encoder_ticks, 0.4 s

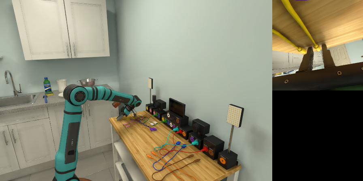R joints -7 10 105 27 105 -146, 578 158 877, -64 36 -68, -49 -87 0, 22. Camera -49 -910 1482, 60 76 -27, 78 -62 -3
1971,2156,3242,2350,3237,385,22

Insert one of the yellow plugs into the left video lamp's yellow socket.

1970,2158,3241,2347,3240,382,0
